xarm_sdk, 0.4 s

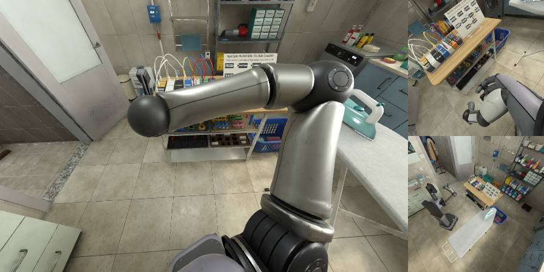R 475 -59 1103, 79 39 -48, 6 -82 -57, 14, tips 14 21 91, 14 58 92, 5 37 62, -8 34 55. Base. Head -28 48. Camera 122 -39 1384, 59 -31 -74, -47 -88 0
arm.set_servo_cartesian([474.9, -59.2, 1102.6, -130.2, -42.1, -34.4])
arm.set_gripper_position(146)
arm.move_thumb(14.2, 20.9, 90.6)
arm.move_index(14.3, 57.7, 91.5)
arm.move_middle(5.4, 36.9, 62.2)
arm.move_ring(-8.2, 34.1, 55.2)
base.move(0.0, 0.0, 0.0)
head.move(-28.0, 47.9)

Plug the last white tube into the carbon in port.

arm.set_servo_cartesian([474.3, -59.3, 1103.0, -130.2, -42.2, -34.4])
arm.set_gripper_position(143)
arm.move_thumb(14.1, 20.7, 90.6)
arm.move_index(14.1, 57.1, 91.4)
arm.move_middle(5.4, 37.0, 61.8)
arm.move_ring(-8.2, 34.1, 55.3)
base.move(74.9, -26.5, -3.9)
head.move(-27.9, 47.9)
